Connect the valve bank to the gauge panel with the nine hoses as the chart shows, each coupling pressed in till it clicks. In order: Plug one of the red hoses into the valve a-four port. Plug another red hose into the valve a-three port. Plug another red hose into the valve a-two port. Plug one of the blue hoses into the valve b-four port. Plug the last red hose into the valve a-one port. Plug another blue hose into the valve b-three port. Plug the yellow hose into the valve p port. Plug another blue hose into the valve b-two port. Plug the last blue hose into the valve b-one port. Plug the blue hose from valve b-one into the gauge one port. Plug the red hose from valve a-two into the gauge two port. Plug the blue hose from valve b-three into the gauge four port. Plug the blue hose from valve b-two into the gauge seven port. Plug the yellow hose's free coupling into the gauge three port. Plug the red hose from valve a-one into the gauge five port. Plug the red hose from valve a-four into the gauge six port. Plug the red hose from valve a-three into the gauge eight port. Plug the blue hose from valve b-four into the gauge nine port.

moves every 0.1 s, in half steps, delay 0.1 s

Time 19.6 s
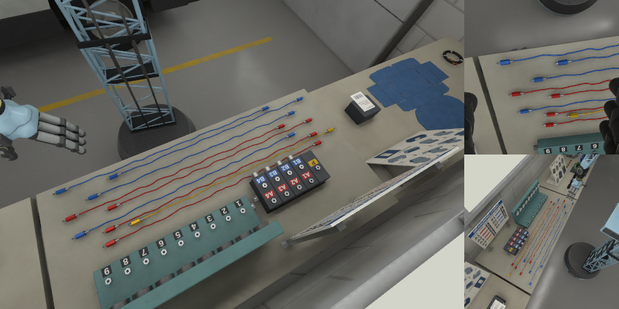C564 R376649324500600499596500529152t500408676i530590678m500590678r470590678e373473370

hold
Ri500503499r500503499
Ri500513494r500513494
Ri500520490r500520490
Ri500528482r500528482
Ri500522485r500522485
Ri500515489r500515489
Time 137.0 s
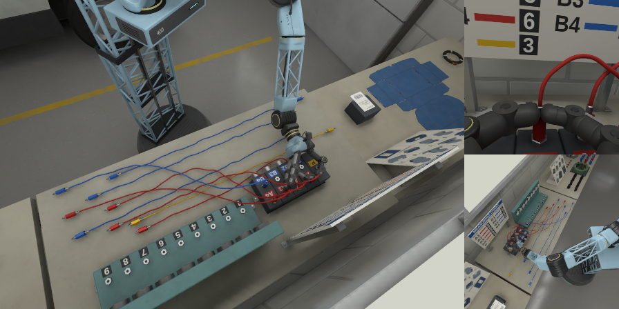C564 R594696325537505407407499463000t500486658i530616664m500509661r470617664e551599455

R498514498
R498506498t500512493m500480487r500498502
R498500498i500504497r500494504
R498498498t500513492i500504497m500479486
R498496498m500478485r500497502
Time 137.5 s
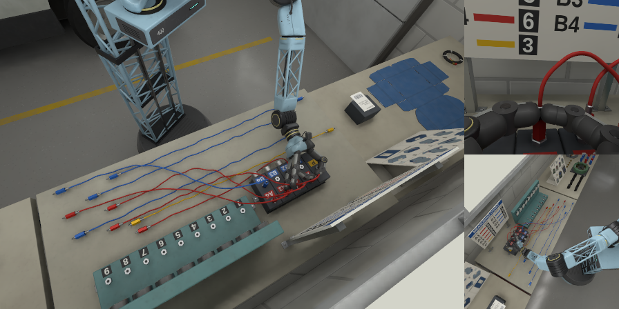C564 R594696325536506407407499464000t500486658i530612668m500509661r470611667e551599455

Rt500514491i500503498r500496502
R500496498t500515491m500477484r500496503
hold
Rt500516490i500501499m500476482r500494503
Ri500499500m500475482r500497502
Rt500517489m500474481r500497502
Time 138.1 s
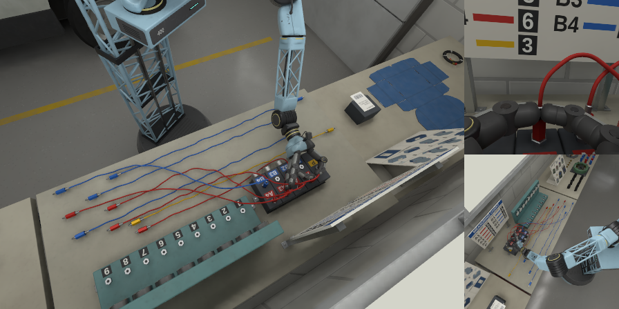C564 R594696325536506407407499464000t500486658i530614666m500509661r470608670e551598455

Ri500497502r500497502
Ri500493504m500473480r500497501
Rt500515490i500495503m500476482r500500499
Rt500505495i500504497m500490491r500505496
Rt500494500i500514490m500506497r500511493
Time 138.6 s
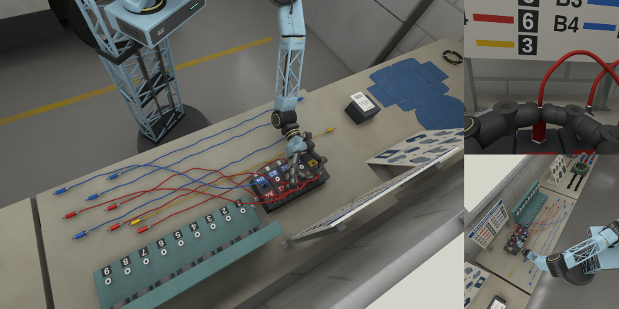C564 R594696325536506407407499464000t500486658i530609669m500509661r470607670e551598455

Rt500490501i500515489m500513499r500512492
R498498500500498500500t500489501i500511491m500514500r500513491
Rt500493500m500510501r500513490
Ri500502498m500503500r500513489
Rr500511490
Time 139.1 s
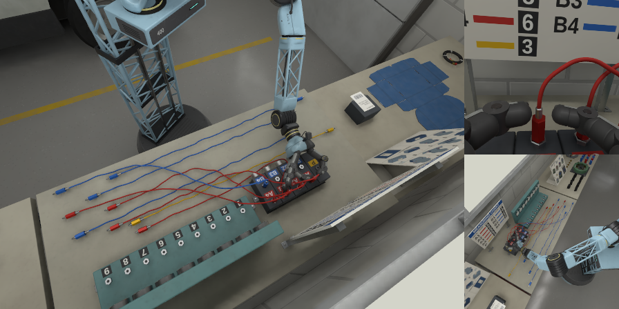C564 R594696325537506407407499463023t500476658i530624657m500522660r470625657e551598455

R496500510
R488498526r500499501
R480494550r500496504
R471490574r500494505e502470548
R467488586502504500500r500496504
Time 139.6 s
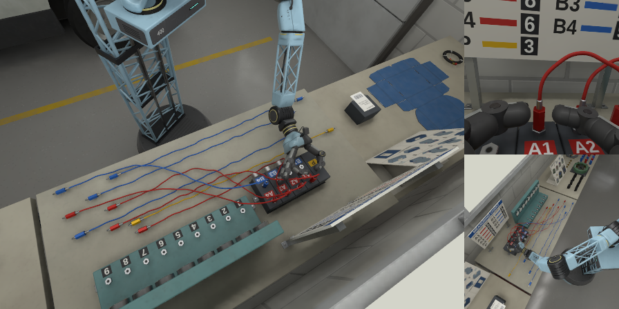C564 R591695334537506407407499462023t500476658i530624657m500522660r470625656e551595461

R467484586506508498500r500498502
R473480574510516494500
R477482560516524490500r500500499
R484482548522528486500
R488482542524530486500r500502498
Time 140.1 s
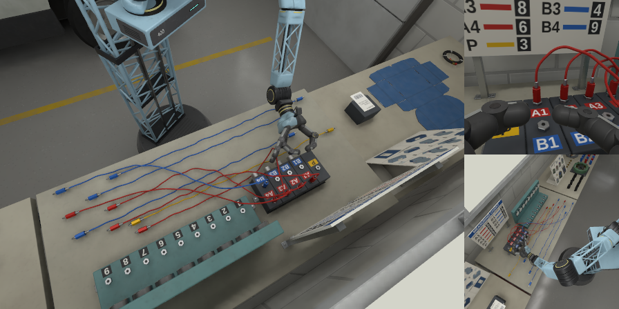C564 R584691352525514404403508476023t500476658i530624657m500522660r470621660e550580471

R492482542526530486500r500505496
R496486544526528486500r500505496
R496488544528526484500r500504496e480422478
R498490544530526484500
R500490544530526486500r500503497
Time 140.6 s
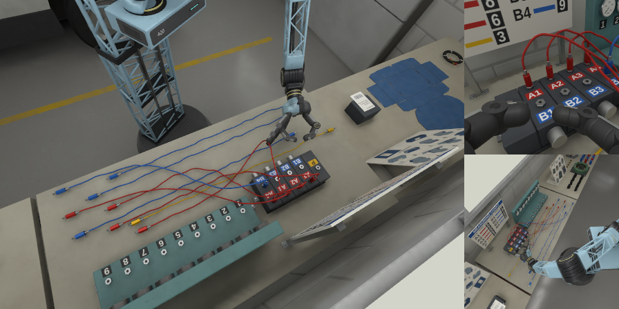C564 R582688363507533406403524501023t500476658i530624657m500522660r470623659e545561469

R502496546530526486500
R502496544532524486500
R502496542532522486500r500503497
R502496542532522486500
R504500544532522486500
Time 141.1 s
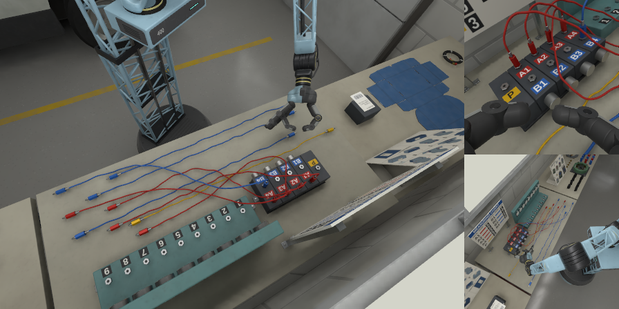C564 R582687374495556417409532527023t500476658i530625657m500522660r470623659e539547461

R504500544534522486500
R502500542534520488500
R502500540534520488500
R504502542534520486500
R504502542536520486500
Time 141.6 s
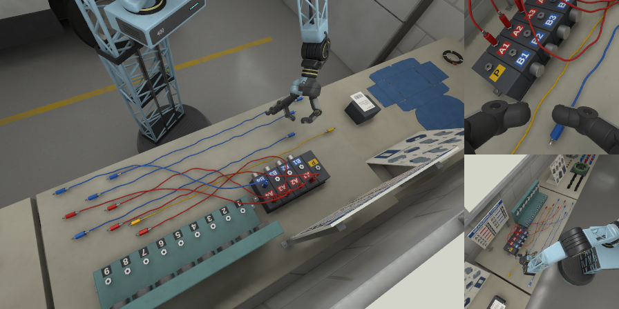C564 R583688386490577437420531550023t500476658i530624657m500522660r470622659e531537450

R504502542536520486500
R502504542536520488500
R504506544534520488500
R504506544534520486500
R504508542536520486500
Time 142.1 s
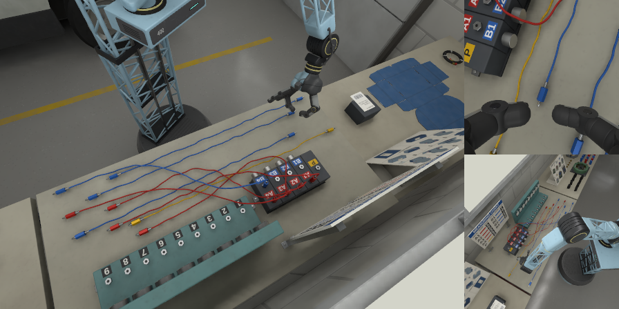C564 R584689398491592462433523571023t500476658i530625657m500522660r470622659e524531436

R502508540536520486500
R502510540536520488500
R504512542536520488500
R504516542534520488500
R502522540534520488500
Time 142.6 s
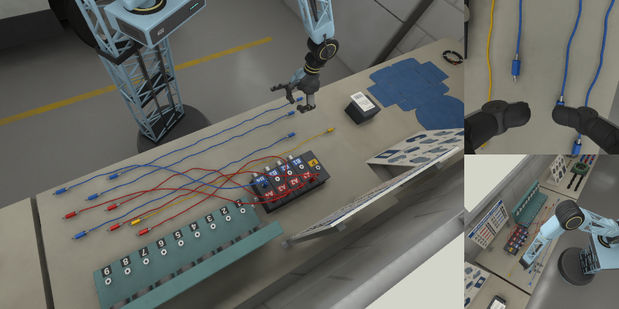C564 R584692409497599490448507585023t500476658i530624657m500522660r470622659e516531419

R502530544532518490500
R502538540526514494500
R502544532518508498500
R502542522
R502532510
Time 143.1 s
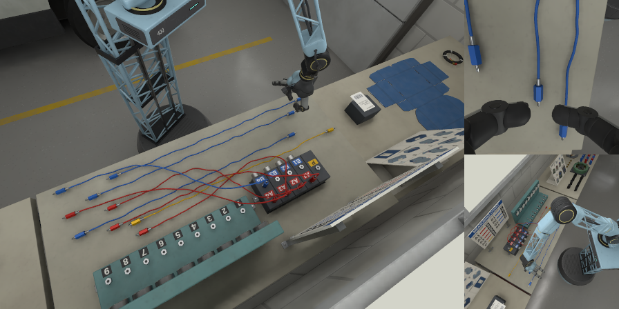C564 R585701419501600508457493590023t500476658i530624657m500522660r470622659e515539408

R500520502
hold
hold
hold
hold
R500516498500498500500
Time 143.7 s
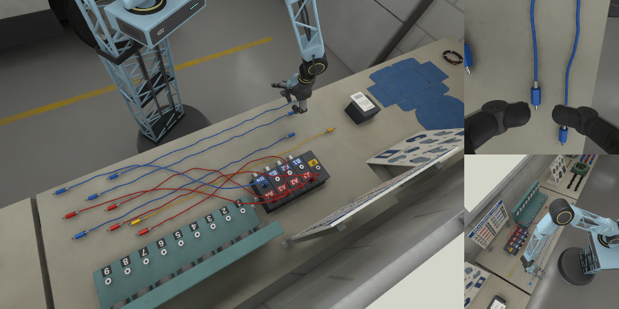C564 R585704419502600509457493590023t500476658i530624657m500522660r470622659e516541408

R500532496
R500554496500496500500
R500564496500494498500
R498564498
R500552498
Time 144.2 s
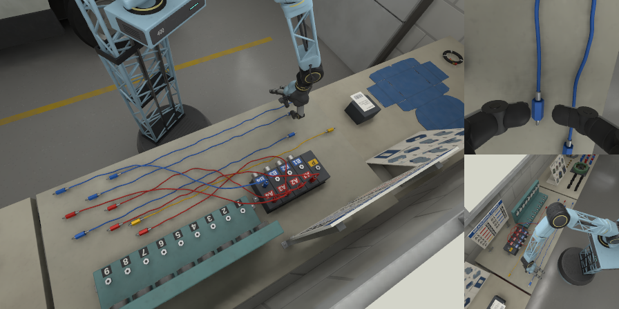C564 R585716418502600509454493589023t500476658i530624657m500522660r470622659e520551406

R502538500
R500526502
R500512500
hold
hold
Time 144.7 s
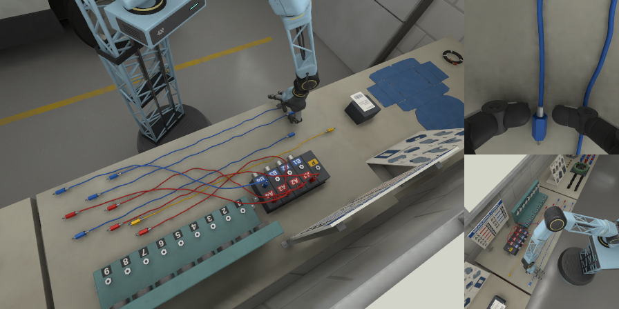C564 R585722418502600509454493589023t500476658i530624657m500522660r470622659e523555406

R498500500
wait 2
Rt500502500m500499500r500502498
Rt500505500m500495500
hold
R500500500t500504500m500495500r500503497
Rt500503500m500495500
Rt500503500m500495500
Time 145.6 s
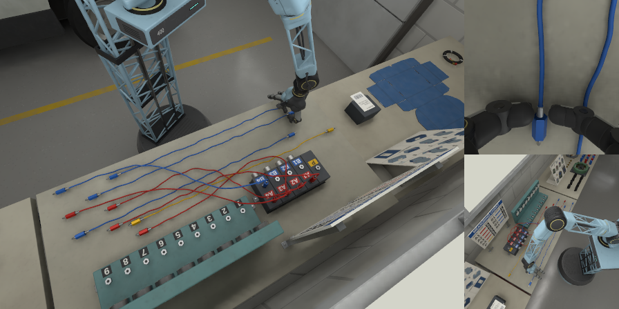C564 R585722418502600509454493589013t500480658i530624657m500517660r470621660e523555406

Rt500503500m500495500
R500500500t500504500m500495500
Rt500504500m500495500
Rt500505499m500495500
Rt500502498i500499501m500495497r500503497
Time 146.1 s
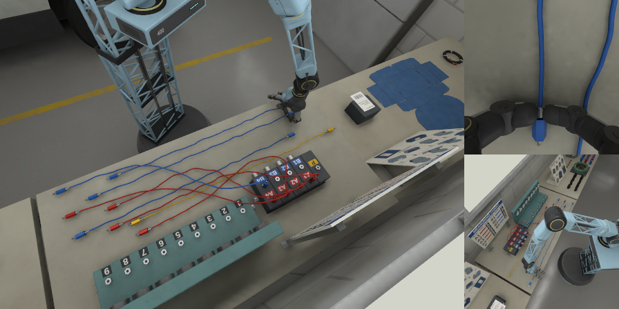C564 R585722418502600509454493589003t500484658i530624657m500510660r470621660e523555406

Ri500497503r500502498
R500498500t500503498i500495504m500494497r500501499
R500482500i500495504r500501499
R498460498498498500500t500504499i500496503r500500499
R494438492492492502500t500504498i500494505m500494496r500499500
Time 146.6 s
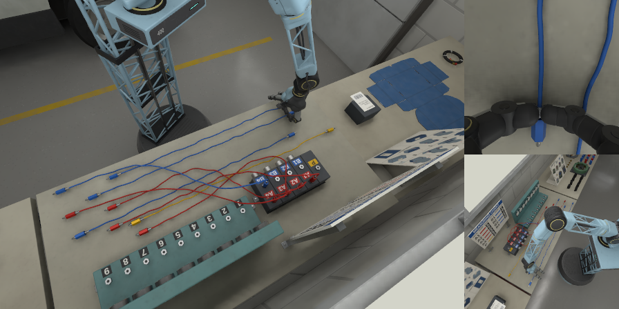C564 R585720418502600509454493589000t500485658i530619661m500509660r470619662e521552406

R492428488484486504500t500505498i500493505m500492496r500499500
R492430484476482506500i500493505m500491495r500501499
R490440484472478510500t500506497
R488448482468476512500i500498502m500490494
R488454480466476512500t500507496i500499501m500489493
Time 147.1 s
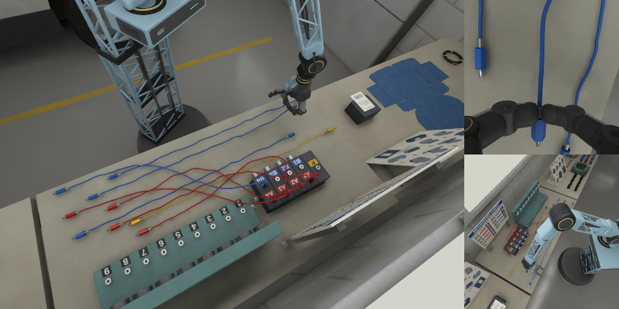C564 R583704414498600492442505581000t500485658i530612667m500509660r470612667e522537422

R486456476466478512500m500488493
R484456474464478514500t500508496i500501499m500487492r500505496
R480458470464480514500i500501499
R480462468464480514500t500509495m500486491
R478464464464480512500i500499500m500485490
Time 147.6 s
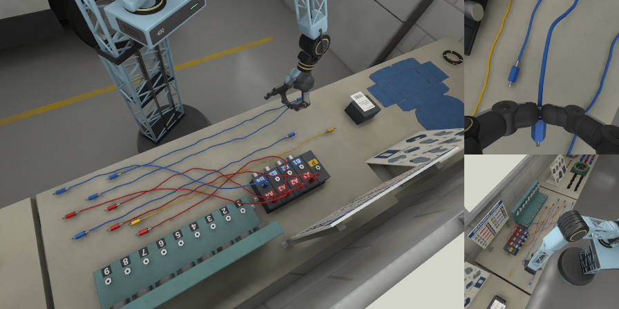C564 R578694407492593464427519565000t500486658i530612667m500509660r470613667e525530442

R476468462462480514500e521498592
R474472460462482514500t500510494i500499501m500484489r500504497
R474476460462482514500
R474478456462482514500i500499501m500482488r500503498
R472480454462482514500
